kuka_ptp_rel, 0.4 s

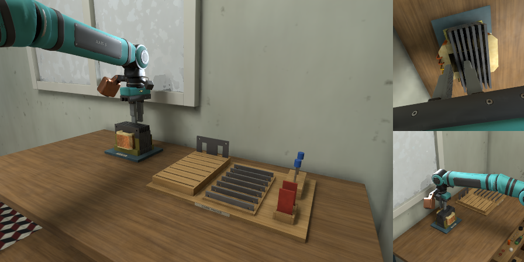R joints 14 18 80 0 82 -81, 818 -194 129, 0 0 -100, -92 40 0, 20. Camera -12 -509 324, 96 10 -27, 11 -99 1

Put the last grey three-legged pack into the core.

PTP_REL {A1 4.97, A2 0.03, A3 -0.89, A4 0.01, A5 0.86, A6 -4.97}
